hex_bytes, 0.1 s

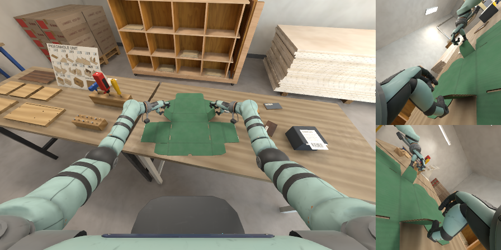R 155 542 547, -38 87 31, -69 -49 53, 17, tips 12 19 88, 14 60 92, 5 37 62. L -132 544 548, 38 87 30, -69 48 -53, 17, tips 11 -19 88, 14 -61 91, 5 -37 62. Base. Head 0 49. Camera 609, 0 78 62, 100 0 0

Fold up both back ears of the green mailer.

85C8728357BA7FA80ACCB81380D7F480080080080080080085A78A836846800805CF0800800800800800800800800800800800800800800
